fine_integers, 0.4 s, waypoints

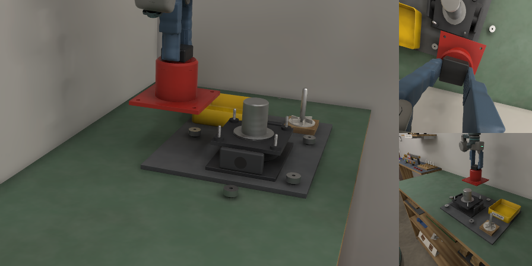R 697 225 225, -1 1 -100, -29 96 1, 47. Camera 40 1086 488, 53 -77 -36, -82 -58 4
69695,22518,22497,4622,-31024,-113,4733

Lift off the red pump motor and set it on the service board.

70299,22938,16389,4613,-31065,-6,3752
